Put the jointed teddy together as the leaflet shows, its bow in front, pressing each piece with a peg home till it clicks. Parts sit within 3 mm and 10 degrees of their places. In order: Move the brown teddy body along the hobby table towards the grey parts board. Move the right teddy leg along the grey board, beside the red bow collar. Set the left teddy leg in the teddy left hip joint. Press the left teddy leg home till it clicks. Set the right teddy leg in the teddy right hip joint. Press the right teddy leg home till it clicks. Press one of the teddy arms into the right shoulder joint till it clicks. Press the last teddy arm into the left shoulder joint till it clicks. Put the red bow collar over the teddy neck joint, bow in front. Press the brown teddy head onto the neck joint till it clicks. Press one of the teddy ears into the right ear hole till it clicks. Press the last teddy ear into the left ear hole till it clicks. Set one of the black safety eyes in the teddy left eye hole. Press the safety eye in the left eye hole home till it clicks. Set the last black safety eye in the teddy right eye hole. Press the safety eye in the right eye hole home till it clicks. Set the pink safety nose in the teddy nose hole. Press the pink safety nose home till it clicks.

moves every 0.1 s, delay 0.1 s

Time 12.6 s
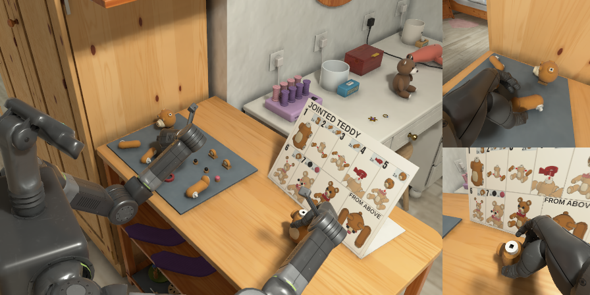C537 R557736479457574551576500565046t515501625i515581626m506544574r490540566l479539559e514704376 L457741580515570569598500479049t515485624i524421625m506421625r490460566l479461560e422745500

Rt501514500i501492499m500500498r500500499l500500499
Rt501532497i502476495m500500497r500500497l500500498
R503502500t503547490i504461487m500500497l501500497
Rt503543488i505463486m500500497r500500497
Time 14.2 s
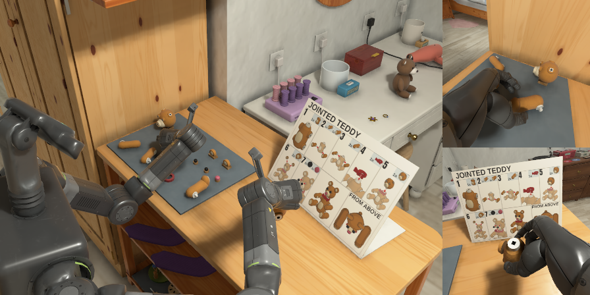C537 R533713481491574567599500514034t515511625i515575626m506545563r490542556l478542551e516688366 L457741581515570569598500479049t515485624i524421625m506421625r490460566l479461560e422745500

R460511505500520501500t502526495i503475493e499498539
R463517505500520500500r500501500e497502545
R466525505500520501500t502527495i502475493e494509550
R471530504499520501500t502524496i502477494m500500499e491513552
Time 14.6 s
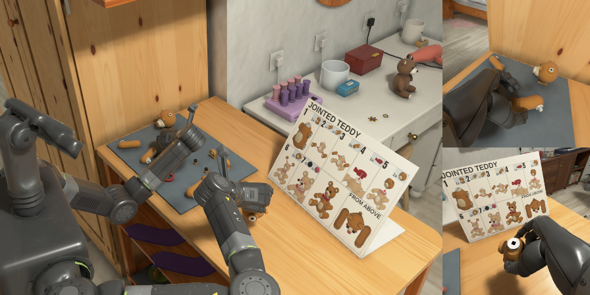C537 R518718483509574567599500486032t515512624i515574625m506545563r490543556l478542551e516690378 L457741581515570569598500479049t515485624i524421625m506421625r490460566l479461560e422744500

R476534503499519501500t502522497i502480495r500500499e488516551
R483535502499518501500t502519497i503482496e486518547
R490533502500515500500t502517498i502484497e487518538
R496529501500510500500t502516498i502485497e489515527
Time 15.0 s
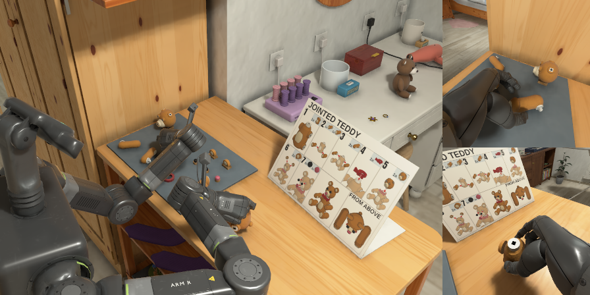C537 R511731484525574562593500462032t515512624i515574625m506545562r490543556l478542551e512697392 L457741581515570569598500479049t515485624i524421625m506421625r490460566l479461560e422744500

R499522500
Rt501515498
Rt501516498
Rt501517498i501483496
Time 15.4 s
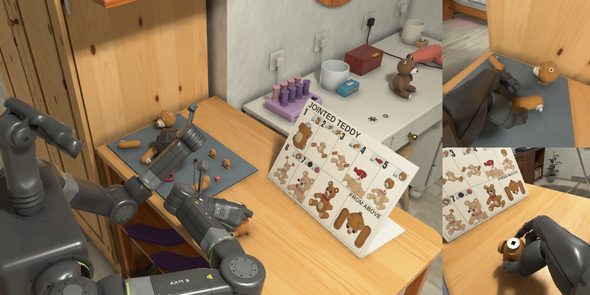C537 R510736484528574561591500459033t516512624i516574625m506545562r490543556l478542551e511700394 L457741580515570569598500479049t515485624i524421625m506421625r490460566l479461560e422744500

R502503500t501519498i501482496
Rt501515498i501486497
Rt500505500i500495500
Rt500499500i500501500
Rt500499500i500502500
Rt500499500i500502500
Rt500498500i501502500
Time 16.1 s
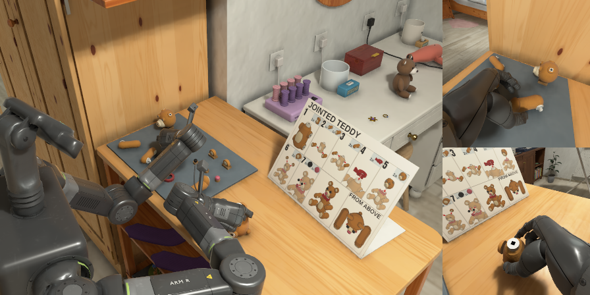C537 R510736484528574561591500459036t516509624i516576625m506545562r490543556l478542551e511700394 L457741580515570569598500479049t515485624i524421625m506421625r490460566l479461560e422744500

Rt499495500i500507500m500500502r500499501l500499501
Rt499493500i500510500m500499506r500497503
Rt499495500i499509500m500498507r500498506l501498505
Rt499500500m500499507r500499504l500499504
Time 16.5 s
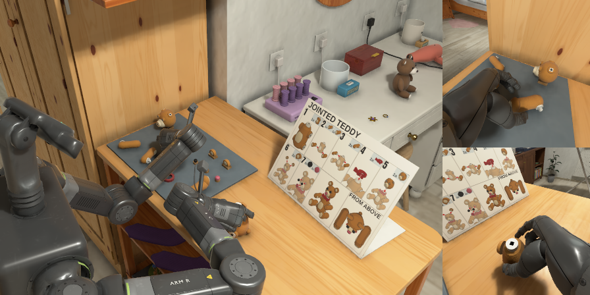C537 R510736484527574561591500459045t515504625i516584626m506544566r490541558l478541552e511700394 L457741580515570569598500479049t515485624i524421625m506421625r490460566l479461560e422744500

R501500498t500503500m500500506r500500503l500500504
R498492491r500500502l500499504
R495482484r500500502l501499504
R495475481502495501500t500501500m500500501r500500502
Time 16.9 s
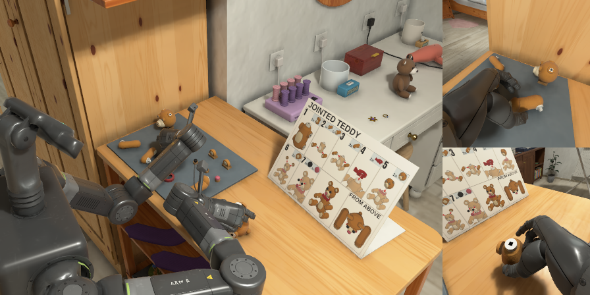C537 R509734482528574561591500459045t515505624i515587626m506543573r490540562l478539557e512699392 L457741581515570569598500479049t515485624i524421625m506421625r490460566l479461560e422744500

R497474483503489502500m500500501r500500502e508484482
R502476488504484502500r500500502e508483475
R505477494505481502500r500500502e507484472
R508477497505480502500
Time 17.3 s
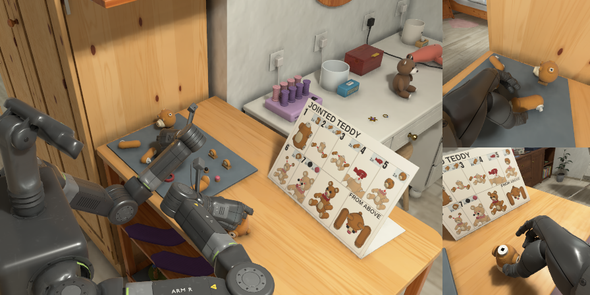C537 R508723476516572568597503474044t515506624i515587626m506543574r490540565l479539559e515694378 L457741580515570569598500479049t515485624i524421625m506421625r490460566l479461560e422744500

R510478498505480503500
R512478499506480503500
R515479500506479502500
R519485501505479502500e499492476
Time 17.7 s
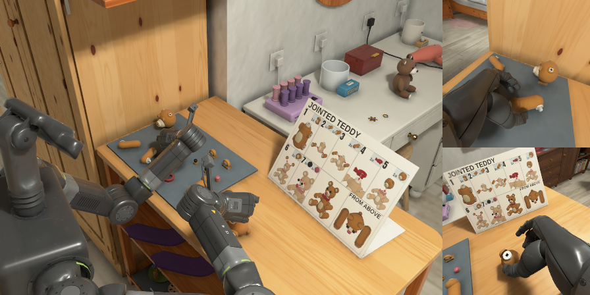C537 R510714476494566574600507502044t515506624i515587626m506543574r490540566l479539559e516691362 L457741580515570569598500479049t515485624i524421625m506421625r490460566l479461560e422745500

R523493503505480502500e498494482
R523505503506480503500e498500485
R522516503506480503500e498505489
R519525502505480503500e499505494
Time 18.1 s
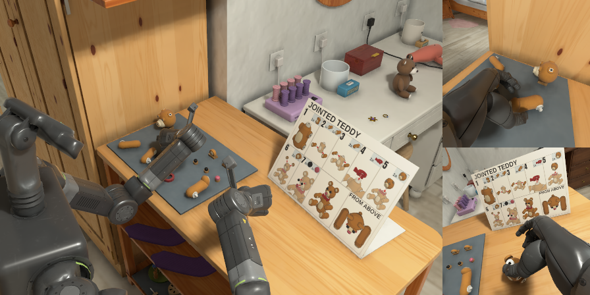C537 R517711477471560574595509530044t515506624i515587626m506543574r490540566l479539559e515691353 L457741580515570569598500479049t515485624i524421625m506421625r490460566l479461560e422745500

R516527502505480502500
R513527502505481502500
R512526502505482502500e499517508
R511526502505482502500e497532513
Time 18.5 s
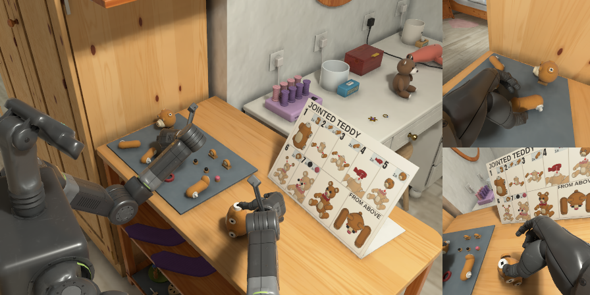C537 R522720478450554568583508555044t515506624i515587626m506543574r490540566l479539559e514695353 L457741580515570569598500479049t515485624i524421625m506421625r490460566l479461560e422745500

R509528502505480502500e495541518
R508529503505479502500
R507528504506480502500
R505527504506480501500
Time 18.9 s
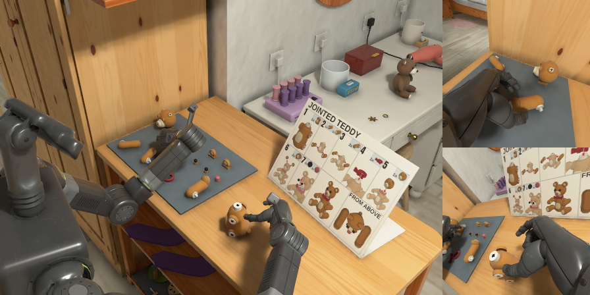C537 R523730478431548555565506576044t515506624i515587626m506543574r490540566l479539559e512713362 L457741580515570569598500479049t515485624i524421625m506421625r490460566l479461560e422745500

R503526504505481501500
R498523505504484501500
R494518507503489501500
R494512505502494501500
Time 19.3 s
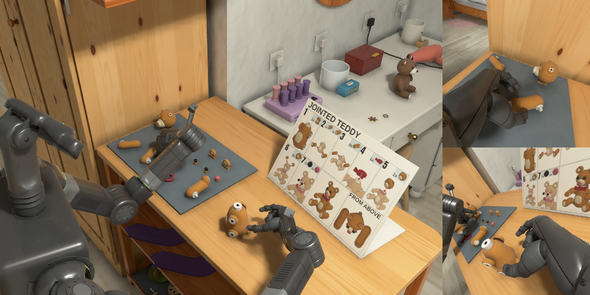C537 R522739480419543540545501589044t515506624i515587626m506543574r490540566l479539559e509719375 L457741581515570569598500479049t515485624i524421625m506421625r490460566l479461560e422745500

hold
R502503500500499500500
hold
hold
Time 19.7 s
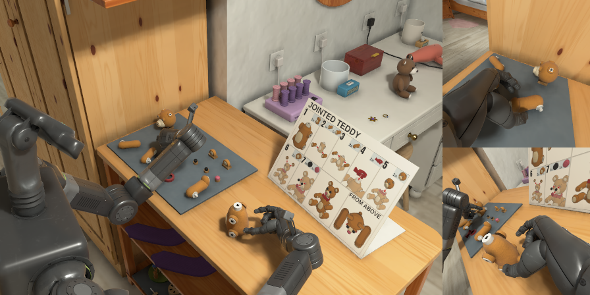C537 R520741480417542537541500591044t515506624i515587626m506543574r490540566l479539559e508720377 L457741580515570569598500479049t515485624i524421625m506421625r490460566l479461560e422745500

R502500500500502500500
R501500501500504500500
R496504503
R490508506500502500500
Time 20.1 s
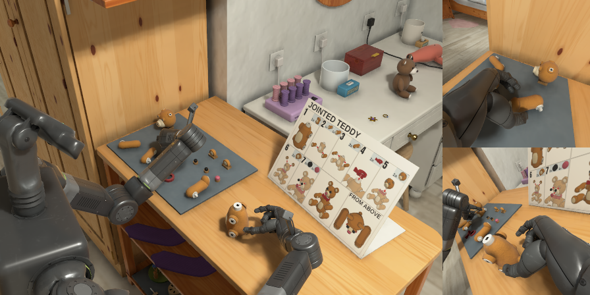C537 R520740481419542540544500590044t515506624i515587626m506543574r490540566l479539559e508720374 L457741580515570569598500479049t515485624i524421625m506421625r490460566l479461560e422745500

R486511507
R485511507
R489509506
R494506504
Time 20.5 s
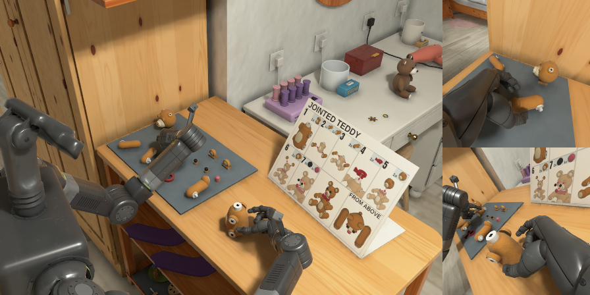C537 R514743483419542541545500589044t515506624i515587626m506543574r490540566l479539559e507723373 L457741580515570569598500479049t515485624i524421625m506421625r490460566l479461560e422745500

R498504502
hold
hold
hold
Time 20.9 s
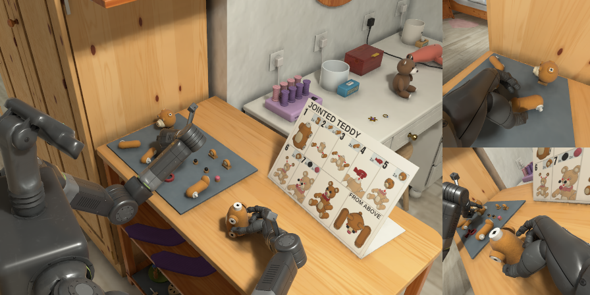C537 R512744484419542541545500589044t515506624i515587626m506543574r490540566l479539559e507724373 L457741580515570569598500479049t515485624i524421625m506421625r490460566l479461560e422745500

hold
hold
R504503501
R505504501
hold
R503502500
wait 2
Rt500504500i500495500
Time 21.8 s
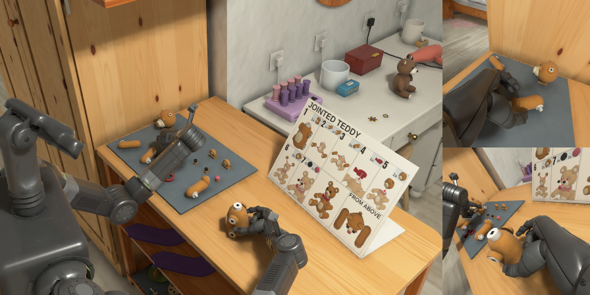C537 R513745484419542541545500589044t515506624i515587626m506543574r490540566l479539559e507724374 L457741580515570569598500479049t515485624i524421625m506421625r490460566l479461560e422745500

Rt500510500i500490500
Rt500511500i500489500
Rt500510500i500495500
Rt500498500
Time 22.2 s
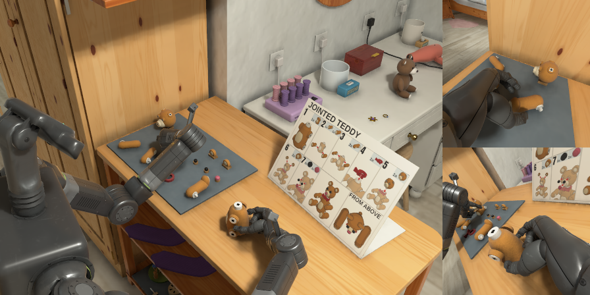C537 R513745484419542541545500589031t515515625i515578626m506543574r490540566l479539559e507724374 L457741580515570569598500479049t515485624i524421625m506421625r490460566l479461560e422745500

Rt501512498i502485497m500500499r500500499l500500499
Rt503529493i504467491m500500497r500500497l500500497
Rt504544484i506457482l501500497
Rt504543486i505459484m500500497r500500497
